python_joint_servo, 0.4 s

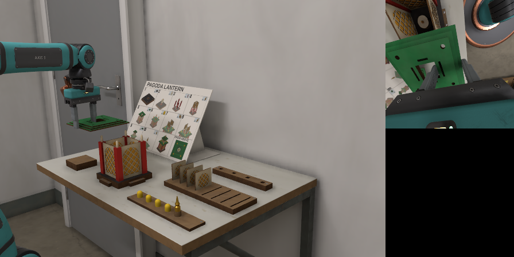R joints -34 -23 117 0 86 -71, 362 205 190, 0 1 -100, -97 -26 0, 55. Camera 22 -1142 502, 48 84 -25, 87 -50 -2
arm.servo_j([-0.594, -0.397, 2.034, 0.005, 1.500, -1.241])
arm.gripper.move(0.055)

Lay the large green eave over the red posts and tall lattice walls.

arm.servo_j([-0.363, -0.406, 2.003, -0.003, 1.541, -1.443])
arm.gripper.move(0.045)
